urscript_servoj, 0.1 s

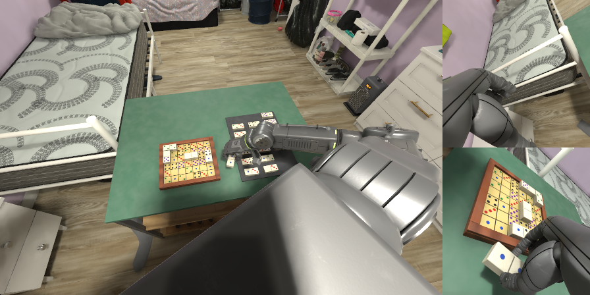R joints -11 65 -24 116 57 -36 -11, 371 -273 797, 0 -1 -100, 74 67 0, 14, tips 13 21 104, 12 58 105, 6 37 53, -8 35 48, -18 34 43. L joints -55 89 75 125 80 -76 36, 434 364 1135, 0 0 -100, -100 0 0, 81, tips 13 10 103, 18 -89 104, 3 -90 105, -11 -90 102, -24 -88 86. Torso joints 760. Base. Head -35 57. Camera 110 -40 1417, 45 -31 -84, -57 -82 0
servoj([-0.1926, 1.1397, -0.4118, 2.0263, 0.9970, -0.6309, -0.1891]) # right
rq_move(212) # right
set_thumb([0.013, 0.021, 0.104]) # right
set_index([0.012, 0.058, 0.105]) # right
set_middle([0.006, 0.037, 0.053]) # right
set_ring([-0.008, 0.035, 0.048]) # right
set_little([-0.018, 0.034, 0.043]) # right
servoj([-0.9651, 1.5549, 1.3026, 2.1883, 1.3892, -1.3212, 0.6244]) # left
rq_move(0) # left
set_thumb([0.013, 0.010, 0.103]) # left
set_index([0.018, -0.089, 0.104]) # left
set_middle([0.003, -0.090, 0.105]) # left
set_ring([-0.011, -0.090, 0.102]) # left
set_little([-0.024, -0.088, 0.086]) # left
set_torso([0.760])
set_base([0.000, 0.000, 0.0000])
set_head([-0.6055, 0.9927])

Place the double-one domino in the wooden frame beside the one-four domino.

servoj([0.1131, 0.9697, -0.6208, 1.9156, 1.1542, -0.8073, -0.5423]) # right
rq_move(255) # right
set_thumb([0.013, 0.034, 0.101]) # right
set_index([0.015, 0.047, 0.102]) # right
set_ring([-0.008, 0.035, 0.047]) # right
servoj([-0.9654, 1.5543, 1.3022, 2.1876, 1.3899, -1.3201, 0.6236]) # left
set_base([0.000, 0.000, 0.0006])
